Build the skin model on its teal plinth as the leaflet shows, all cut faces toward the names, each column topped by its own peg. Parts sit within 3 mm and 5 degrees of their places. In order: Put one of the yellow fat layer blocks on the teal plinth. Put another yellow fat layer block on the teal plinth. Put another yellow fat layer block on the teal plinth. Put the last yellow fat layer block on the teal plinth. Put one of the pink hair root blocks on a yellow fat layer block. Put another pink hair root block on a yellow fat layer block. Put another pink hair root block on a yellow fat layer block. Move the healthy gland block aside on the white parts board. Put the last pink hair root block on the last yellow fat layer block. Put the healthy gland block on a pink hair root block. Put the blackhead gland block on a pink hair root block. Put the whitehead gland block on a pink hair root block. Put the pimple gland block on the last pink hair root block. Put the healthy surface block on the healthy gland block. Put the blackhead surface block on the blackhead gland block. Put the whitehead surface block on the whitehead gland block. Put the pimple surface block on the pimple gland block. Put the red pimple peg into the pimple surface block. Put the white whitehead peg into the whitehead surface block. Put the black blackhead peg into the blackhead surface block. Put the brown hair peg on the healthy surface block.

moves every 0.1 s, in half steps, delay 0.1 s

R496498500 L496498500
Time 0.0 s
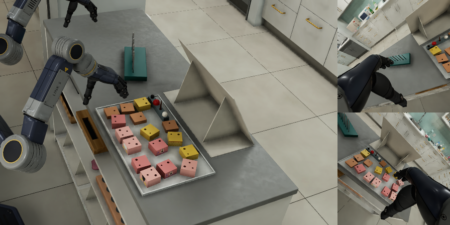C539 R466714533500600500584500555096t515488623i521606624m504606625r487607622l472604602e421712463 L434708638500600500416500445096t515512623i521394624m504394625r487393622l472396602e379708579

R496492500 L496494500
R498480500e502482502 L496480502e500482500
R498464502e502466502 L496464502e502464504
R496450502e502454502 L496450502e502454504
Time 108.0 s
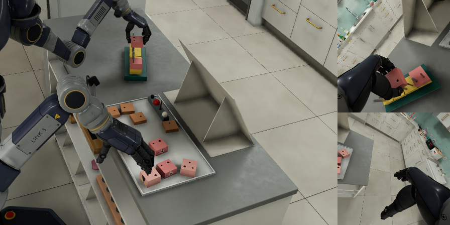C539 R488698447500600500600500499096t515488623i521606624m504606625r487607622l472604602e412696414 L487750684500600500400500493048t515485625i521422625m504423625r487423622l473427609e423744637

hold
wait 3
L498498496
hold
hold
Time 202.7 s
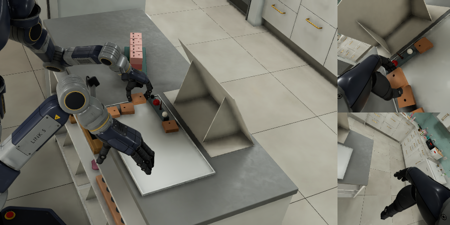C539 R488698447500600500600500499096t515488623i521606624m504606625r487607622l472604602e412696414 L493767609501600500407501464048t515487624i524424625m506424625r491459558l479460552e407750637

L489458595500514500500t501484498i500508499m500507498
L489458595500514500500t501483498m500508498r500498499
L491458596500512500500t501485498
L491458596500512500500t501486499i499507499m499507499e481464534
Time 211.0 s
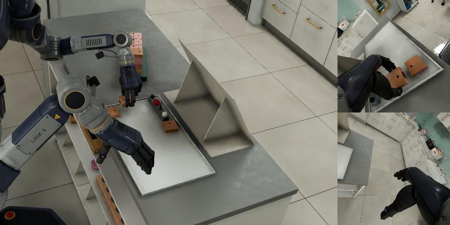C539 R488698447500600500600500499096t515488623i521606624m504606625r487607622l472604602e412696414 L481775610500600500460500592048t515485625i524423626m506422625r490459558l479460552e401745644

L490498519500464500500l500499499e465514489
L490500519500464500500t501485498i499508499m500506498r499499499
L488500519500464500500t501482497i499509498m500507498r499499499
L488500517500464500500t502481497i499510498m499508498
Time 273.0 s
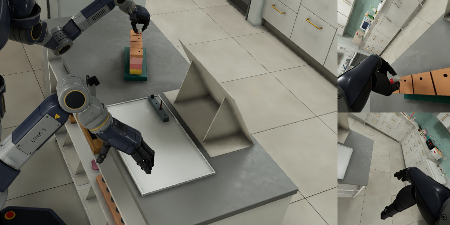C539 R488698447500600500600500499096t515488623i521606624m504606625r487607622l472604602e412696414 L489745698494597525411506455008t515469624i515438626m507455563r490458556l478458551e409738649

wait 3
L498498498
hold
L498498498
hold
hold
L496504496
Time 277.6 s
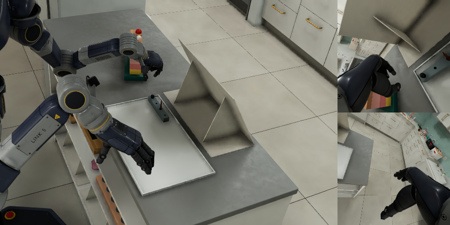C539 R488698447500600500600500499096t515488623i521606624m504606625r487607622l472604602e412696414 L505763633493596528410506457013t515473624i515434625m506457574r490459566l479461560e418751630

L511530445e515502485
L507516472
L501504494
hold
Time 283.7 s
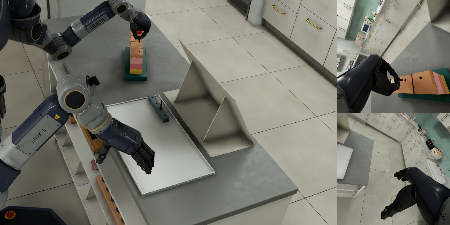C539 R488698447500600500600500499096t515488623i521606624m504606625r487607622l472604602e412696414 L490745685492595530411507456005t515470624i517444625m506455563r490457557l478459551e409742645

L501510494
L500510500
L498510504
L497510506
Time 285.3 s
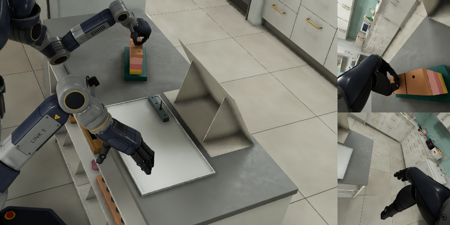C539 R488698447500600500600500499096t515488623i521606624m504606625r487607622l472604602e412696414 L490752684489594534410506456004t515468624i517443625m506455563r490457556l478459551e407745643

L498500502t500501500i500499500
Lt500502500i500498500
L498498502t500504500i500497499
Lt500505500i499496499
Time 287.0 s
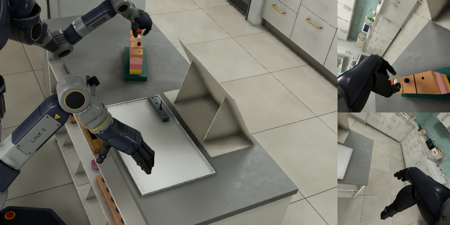C539 R488698447500600500600500499096t515488623i521606624m504606625r487607622l472604602e412696414 L490742684489594533410506456013t515473624i516433626m506457574r490459565l478460559e410740647

Lt500526502i499473501r500501501
Lt500532498i500469497
L498498500t500524496i501479496
hold
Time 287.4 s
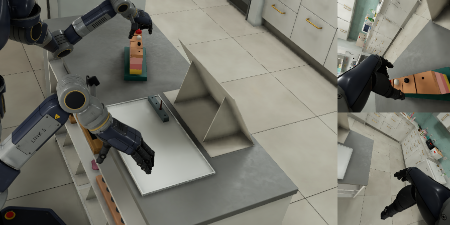C539 R488698447500600500600500499096t515488623i521606624m504606625r487607622l472604602e412696414 L490742684489594533410506456060t515503625i515401626m506457574r490460566l479461560e410740647

hold
hold
L506504478498500500500t500492501i500504501
L515510451496500500500t500485501i499512502
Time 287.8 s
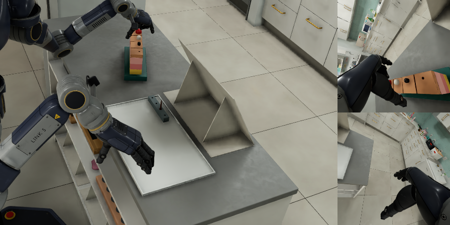C539 R488698447500600500600500499096t515488623i521606624m504606625r487607622l472604602e412696414 L491742684489594533411506456071t515512623i515394624m506457574r490460566l479461560e410740647

L523518424494500497500t500485498i500515501
L529524404494500495500t500488492i500513495
L532526396492500495500t501487485i500511489
L531528398492502495500t501490485i501512483e523518472
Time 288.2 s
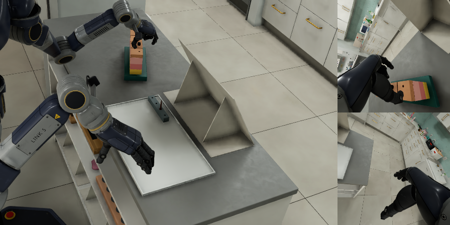C539 R488698447500600500600500499096t515488623i521606624m504606625r487607622l472604602e412696414 L496747666492595529411506456043t515492619i515413622m506457574r490460566l479461560e413744642

L531532400492502495500t501488490i501510488e521516472
L531536400492500497500t501485496i501510494e523516468
L531536400490500497500t501489499i501509499e525514466
L531536400490502495500t501492500i501512500e523514466
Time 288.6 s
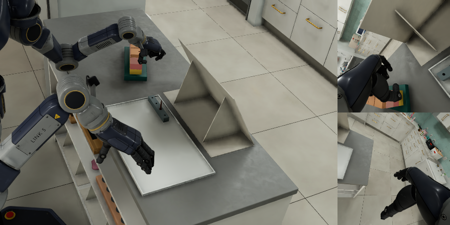C539 R488697447500600500600500499096t515488623i521606624m504606625r487607622l472604602e412696414 L504754644494597524411506456019t517476607i516427608m506457574r490460566l479461560e418748635

L531536400492502495500i501506500e523512466
L531536402492500495500t501497500i501505500e525510466
L531536402492500495500t500502499e527508466
L529536406492502495500t500500499e527506466
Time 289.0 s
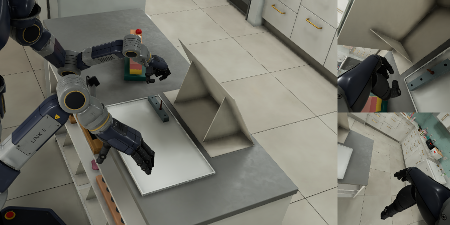C539 R488698447500600500600500499096t515488623i521606624m504606625r487607622l472604602e412696414 L511762622498598518410506456009t518470607i518436608m506457574r490460566l479461560e423750628

L523528422494502495500t499502499i500501499e523502472
L517520443494500495500t500498499i500503498m500500499r500500499l500499499
L509510471496500498500t500499500i500501499m500499500r500500501l500499500
L501502492t500497499i500502499m500500499r500500499l500500499
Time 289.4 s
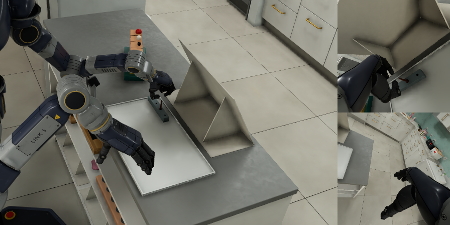C539 R488698447500600500600500499096t515488623i521606624m504606625r487607622l472604602e412696414 L516768606501599514410507456008t517470606i518438607m506457573r490460565l479461559e428751622

Lt500499501i500498501m500500501r500500501l500500501
hold
hold
hold
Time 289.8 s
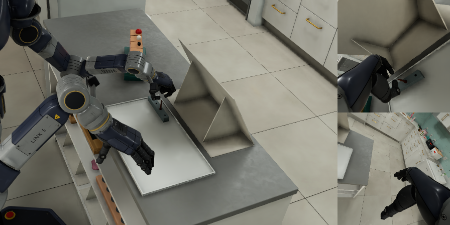C539 R488698447500600500600500499096t515488623i521606624m504606625r487607622l472604602e411696414 L516768606501599514410507456007t517469606i518437608m506457574r490460566l478461560e428751621

L500514502
L500532504
L498542504500502500500
L498542502
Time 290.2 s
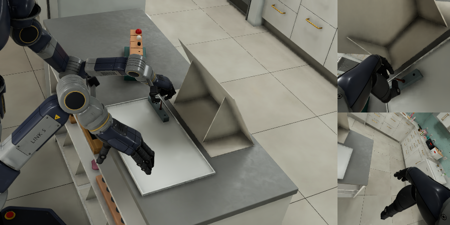C539 R488698447500600500600500499096t515488623i521606624m504606625r487607622l472604602e412696414 L516773607500599514410507456008t517469607i518437608m506457574r490460567l478461560e427752621

L498534500
L498520500
L498508502
hold
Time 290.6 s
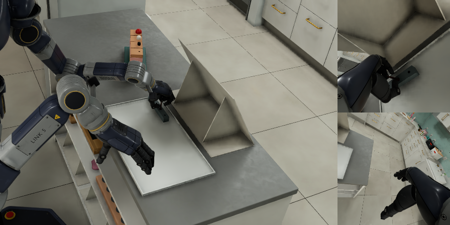C539 R488698447500600500600500499096t515488623i521606624m504606625r487607622l472604602e412696414 L517779607501599514410507457008t517469607i518437608m506457574r490460567l478461560e424755619

hold
Lt500496500i500504500
Lt500495500i500505500
Li500505500
Li501505500
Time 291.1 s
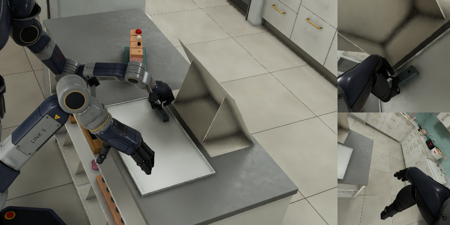C539 R488698447500600500600500499096t515488623i521606624m504606625r487607622l472604602e412696414 L516779607501599514410507457003t517466607i518440608m507457574r490460567l478461560e423755619

Li501505500
Lt500499500i501505500
Lt500498500i500505500
L498500500t500501499i500501499l500500499
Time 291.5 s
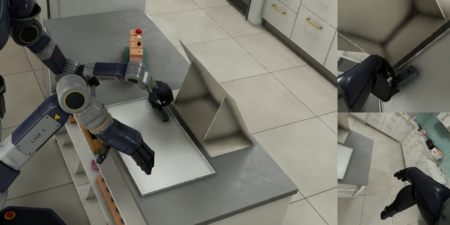C539 R488698447500600500600500499096t515488623i521606624m504606625r487607622l472604602e412696414 L516779607501599514410507457000t517464607i519445608m507457574r490460567l478461560e423755619

Lt500500498i500501498m500500498r500500498l501500498
Lt501497498i501503498m500500497r500500497l501500497
Li500502500r500500497
Lm500500497r500500497l500500498
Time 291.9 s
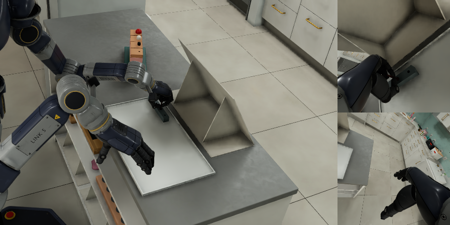C539 R488698447500600500600500499096t515488623i521606624m504606625r487607622l472604602e412696414 L516779606501599514410507457000t517464606i519447607m507457572r490460565l479461558e423755619

Lt500498500r500499498
L498496502i500502499
L498486502
L498474502
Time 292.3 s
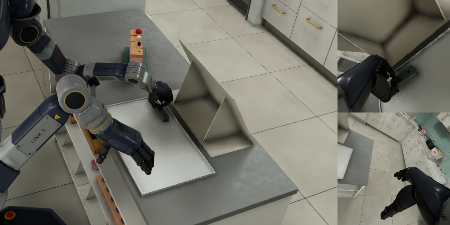C539 R488698447500600500600500499096t515488623i521606624m504606625r487607622l472604602e412696414 L516779607501599514410507457000t517464606i519447608m507457570r490459562l479461556e424755619

L498466500
L498460504e517486512
L492444517e516482520
L485430535500502500500e510482525
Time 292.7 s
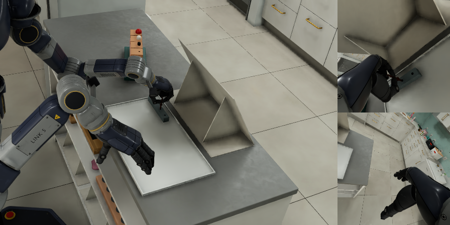C539 R488698447500600500600500499096t515488623i521606624m504606625r487607622l472604602e412696414 L516772607501599514410507457000t517464607i519447608m507457570r490459562l479461556e426753620

L474438562500504500500e491488529
L464454587500504500500e471496533
L459462601498506500500e463500535
L459462601498506500500e463496535
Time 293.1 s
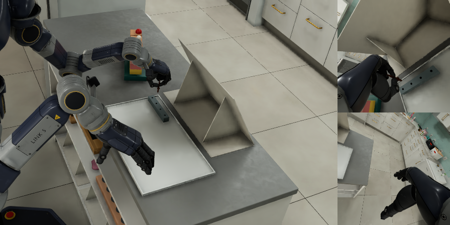C539 R488698447500600500600500499096t515488623i521606624m504606625r487607622l472604602e412696414 L512760619501599514409507459000t517464607i519447608m507457570r490459562l479461556e424751627

L461462601500506500500
L461462599502506500500
L461462599500506500500
L459462599500504500500
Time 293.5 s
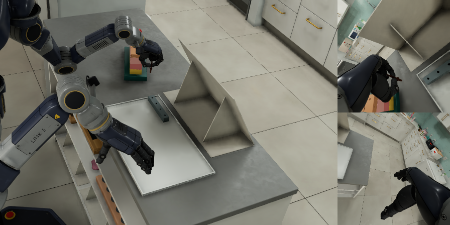C539 R488698447500600500600500499096t515488623i521606624m504606625r487607622l472604602e412696414 L503752641502599514407507464000t517464607i519447608m507457570r490459562l479461556e416750634

L459466601500504500500
L459472599500506500500e475478536
L464484587500506500500e473482530
L469498572500504500500e478490518
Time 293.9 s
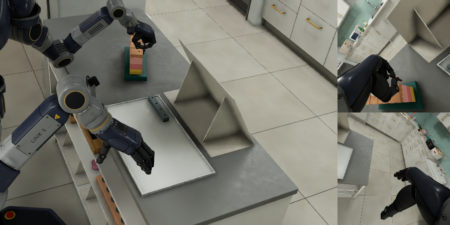C539 R488698447500600500600500499096t515488623i521606624m504606625r487607622l472604602e412696414 L495744662503599513406507468000t517464607i519447608m507457570r490459562l479461556e410746641

L482508543
L493512515
L498508500
L498504498
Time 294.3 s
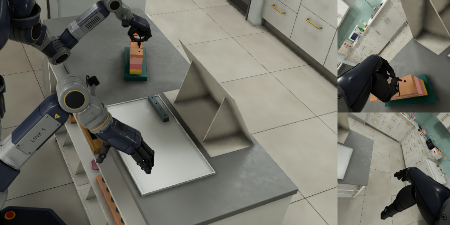C539 R488698447500600500600500499096t515488623i521606624m504606625r487607622l472604602e412696414 L491745673503599513405507470000t517464607i519447608m507457570r490459562l479461556e407745643

L498500500
hold
hold
L496504498503500494500
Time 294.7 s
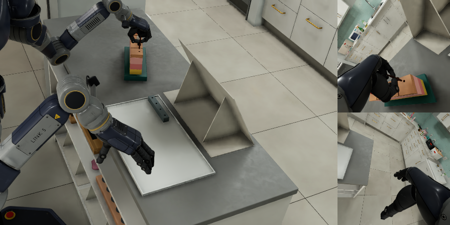C539 R488698447500600500600500499096t515488623i521606624m504606625r487607622l472604602e412696414 L491746672503599513405507469000t517464607i519447608m507457570r490459562l479461556e407745643

L494508495505500488500
L494510497
L498510500
L500510504
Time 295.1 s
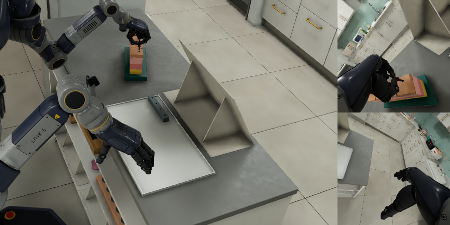C539 R488698447500600500600500499096t515488623i521606624m504606625r487607622l472604602e412696414 L491748672508598515406512470000t517464607i519447608m507457570r490459562l479461556e404749640

L500510504
L498510502
L498510498500500498500
L496512498
